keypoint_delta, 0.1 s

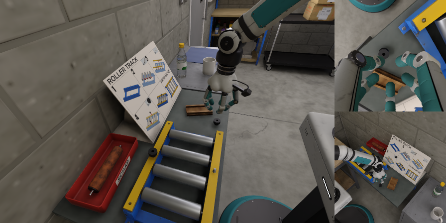R 179 418 536, -4 100 2, -93 -4 37, 42, tips 0 -29 146, 27 -9 146, 17 23 146, -17 24 146, -28 -8 146. Base. Camera 527, -3 63 77, 100 5 0

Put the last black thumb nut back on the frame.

R505526507508498500506502493t500500500i501499500m500500500r500501500l499500500 B500500500
